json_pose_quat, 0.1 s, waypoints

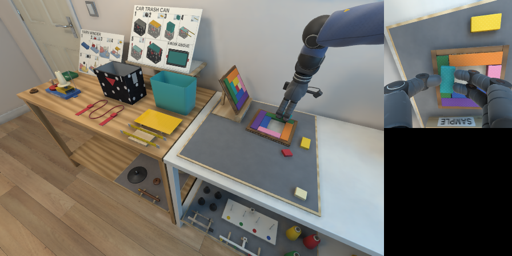R 865 -161 61, 8 -2 -100, -93 37 -9, 23, tips 0 -25 159, 15 21 160, -15 21 160. Base. Camera 135 26 529, 70 26 -66, 35 -94 0
{"arm": {"position": [0.865, -0.161, 0.061], "rotation": [0.027, -0.562, 0.826, -0.033], "gripper": 0.023, "thumb": [0.000, -0.025, 0.159], "index": [0.015, 0.021, 0.160], "middle": [-0.015, 0.021, 0.160]}, "base": [0.000, 0.000, 0.000]}

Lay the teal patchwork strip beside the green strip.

{"arm": {"position": [0.845, -0.145, 0.047], "rotation": [0.028, -0.614, 0.788, -0.038], "gripper": 0.009, "thumb": [0.000, -0.016, 0.155], "index": [0.015, 0.015, 0.157], "middle": [-0.015, 0.014, 0.157]}}
